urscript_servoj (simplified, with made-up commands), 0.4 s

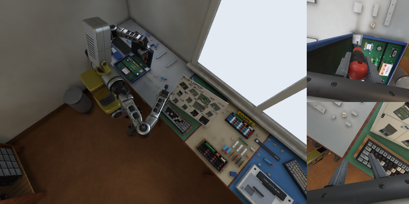R joints 72 102 -78 130 95 -69 -22, 303 -356 173, 16 20 -97, 76 -65 0, 48. L joints 88 29 -87 98 89 -91 -20, 444 88 186, 0 -2 -100, -100 -2 0, 32. Torso joints 398. Base. Camera -53 -726 1268, 23 34 -91, 79 -61 -2
right: servoj([1.2617, 1.7849, -1.3685, 2.2768, 1.6590, -1.2123, -0.3926])
right: rq_move(144)
left: servoj([1.5381, 0.5141, -1.5183, 1.7042, 1.5555, -1.5939, -0.3577])
left: rq_move(182)
set_torso([0.398])
set_base([0.000, 0.000, 0.0000])

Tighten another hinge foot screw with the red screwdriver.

right: servoj([1.2614, 1.7830, -1.3681, 2.2749, 1.6594, -1.2133, -0.3925])
left: servoj([1.5406, 0.5076, -1.5344, 1.6934, 1.5627, -1.5927, -1.2315])
left: rq_move(187)
set_base([0.000, 0.000, 0.0002])
